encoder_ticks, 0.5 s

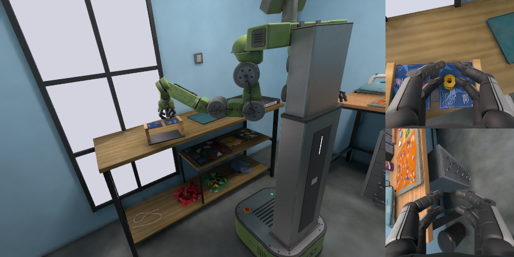R joints 75 -21 73 60 107 109 -13, 54 -691 853, -52 -46 -72, 8 81 -58, 22, tips 18 -19 147, 18 19 146, -18 19 146, -18 -19 146. L joints 43 -12 93 38 72 -122 84, 526 448 941, 55 -15 -82, -26 -97 0, 16, tips 18 17 146, 18 -16 147, -18 -18 147, -18 18 147. Torso joints 593. Base. Camera -543 818 1290, 82 -42 -38, -49 -86 -11
2899,1811,2882,2735,3260,3287,1904,22,18,-19,147,18,19,146,-18,19,146,-18,-19,146,2540,1916,3109,2484,2863,660,3001,16,18,17,146,18,-16,147,-18,-18,147,-18,18,147,593,0,0,2048

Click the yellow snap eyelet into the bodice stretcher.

2897,1811,2882,2736,3259,3287,1905,22,18,-19,147,18,19,147,-18,19,147,-18,-19,147,2553,1887,3100,2503,2857,676,2973,16,18,16,147,18,-16,147,-18,5,138,-18,-5,137,593,0,0,2048
